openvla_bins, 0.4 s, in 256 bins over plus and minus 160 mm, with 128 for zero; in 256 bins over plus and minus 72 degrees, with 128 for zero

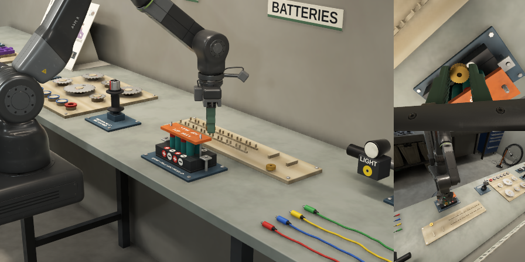R 37 -12 1787, 0 94 33, 6 33 -94, 25. Camera 693, 1 -94 -34

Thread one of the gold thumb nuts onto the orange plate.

62 104 146 128 97 117 23
